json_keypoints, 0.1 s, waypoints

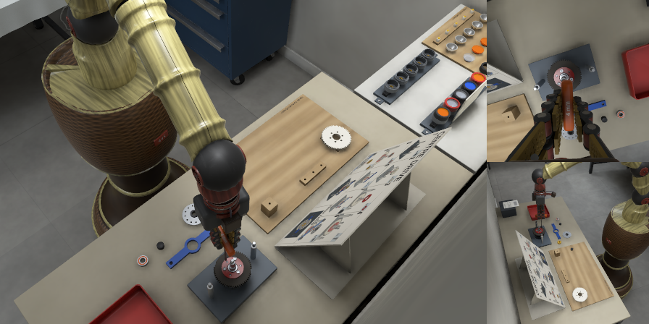R 657 -231 206, 0 0 -100, -40 -92 0, 14. Base. Camera 908 -507 1039, -34 45 -83, 79 61 1
{"arm": {"points": [656.7, -231.3, 326.0, 664.1, -215.6, 206.0, 650.3, -247.2, 206.0]}, "base": [0.0, 0.0, 0.000]}

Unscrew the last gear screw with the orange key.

{"arm": {"points": [665.6, -246.2, 321.3, 670.1, -237.6, 201.3, 662.0, -255.9, 201.3]}, "base": [0.4, -0.8, 0.000]}
